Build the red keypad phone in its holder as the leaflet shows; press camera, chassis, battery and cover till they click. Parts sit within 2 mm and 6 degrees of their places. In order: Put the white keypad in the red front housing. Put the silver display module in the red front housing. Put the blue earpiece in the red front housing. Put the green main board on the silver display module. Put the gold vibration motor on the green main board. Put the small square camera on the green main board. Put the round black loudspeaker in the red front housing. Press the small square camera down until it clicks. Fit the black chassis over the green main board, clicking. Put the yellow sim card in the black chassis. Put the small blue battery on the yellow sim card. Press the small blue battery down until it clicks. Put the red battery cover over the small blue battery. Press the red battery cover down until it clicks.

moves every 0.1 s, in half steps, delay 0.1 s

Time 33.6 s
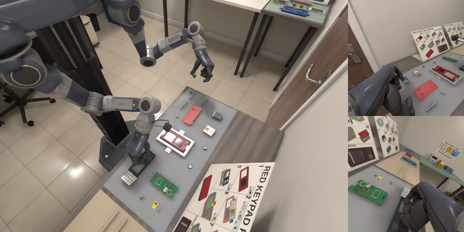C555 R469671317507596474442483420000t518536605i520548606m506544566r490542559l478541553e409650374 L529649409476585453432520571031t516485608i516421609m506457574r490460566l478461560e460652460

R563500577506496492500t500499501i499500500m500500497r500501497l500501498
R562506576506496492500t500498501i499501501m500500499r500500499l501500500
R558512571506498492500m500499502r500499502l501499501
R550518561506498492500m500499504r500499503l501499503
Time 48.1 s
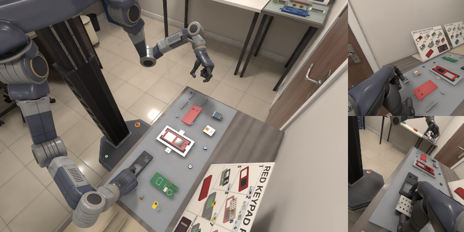C555 R450682297486598510559501580033t516514609i516580610m506544574r490540567l479539559e386645314 L529649409476585453432520571031t516485608i516421609m506457574r490460566l478461560e460652460

hold
Rt500504498i500496498
Rt500505498
Ri501496499
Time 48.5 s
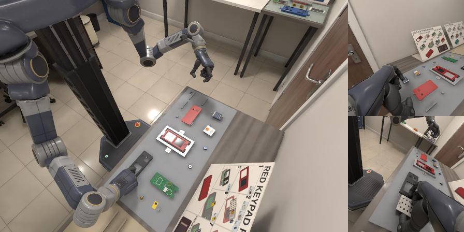C555 R450682297486598510559501580030t516516608i516577608m506544574r490540567l479539559e386645314 L529649409476585453432520571031t516485608i516421609m506457574r490460566l478461560e460652460

Rt501503499i501495500
Rt501504499i501495500
Ri501495500
R497500501t500501499i500499499r500501499
Rt499503499i500496498m500500498r500501498l500500499
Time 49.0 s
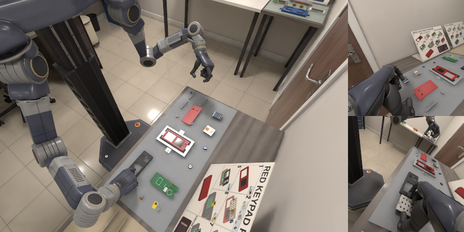C555 R450682297486598510559501580024t517519607i517573608m506544574r490540567l479539559e386645314 L529649409476585453432520571031t516485608i516421609m506457574r490460566l478461560e460652460

R499498502m500500497r500500497l500500497
R501486503t500504500m500500497r500500497
R503472507t500505499i501495499m500500497r500500497
R517462524502500501500i501494499m500500497r500500497l501501498
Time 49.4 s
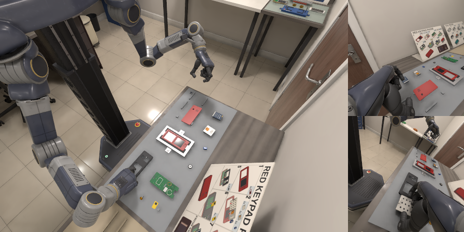C555 R450681297486598510559501580024t516519607i516573607m506544571r490540564l479539557e386645314 L529649409476585453432520571031t516485608i516421609m506457574r490460566l478461560e460652460

R534460543503498502500t500506498i501493498m500500497r500500497l501501498e512492486
R547466559504498501500e514490483
R555474572504498501500m500500497r500500497l500500498e523494491
R559480577e533498498
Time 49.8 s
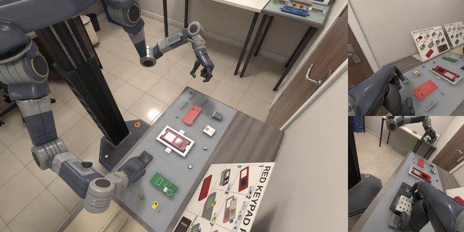C555 R459672307485598512559499581024t516519607i517573608m506544568r490540560l479540554e389644312 L529649409476585453432520571031t516485608i516421609m506457574r490460566l478461560e460652460

R559486577503500502500m500500497r500501497l500500498
R559492577504500501500
R559498577504498501500m500501497l500501498
R559502577
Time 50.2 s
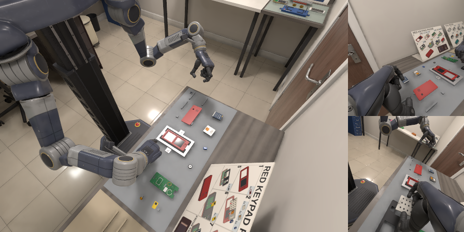C555 R472670324483598514558498582024t516519607i517573608m506544565r490541557l479540552e397643312 L529649409476585453432520571031t516485608i516421609m506457574r490460566l478461560e460652460

R560504575503500499500t500507498r500501499
R558510571503500499500
R552514565503498499500
R542520555503498499500r499501499l500501500
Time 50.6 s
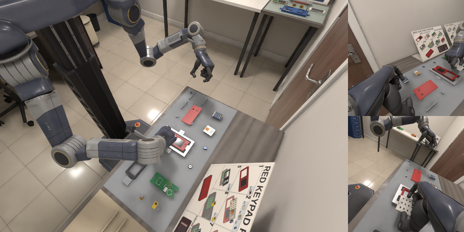C555 R486672340481597516557498582024t516519607i517573608m506545563r490542556l478541551e408642313 L529649409476585453432520571031t516485608i516421609m506457574r490460566l478461560e460652460

R533524544503500499500
R521526526503500499500
R510524514
R503514507
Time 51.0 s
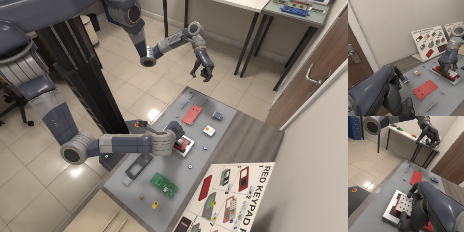C555 R493677349480597517556497583024t516519607i517573608m506545563r490542556l478542551e415641316 L529649409476585453432520571031t516485608i516421609m506457574r490460566l478461560e460652460

R499506502
hold
hold
R499498497508500513500
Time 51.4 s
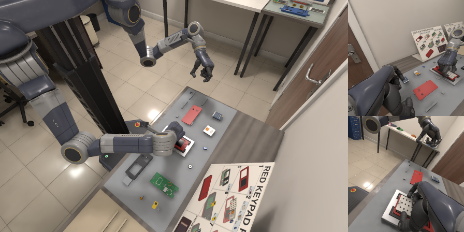C555 R493679349481597517556496583024t516519607i517573608m506545563r490542556l478542551e415641316 L529649409476585453432520571031t516485608i516421609m506457574r490460566l478461560e460652460

R501498496516502523500
R501500498512502518500
R498504499
R497502498
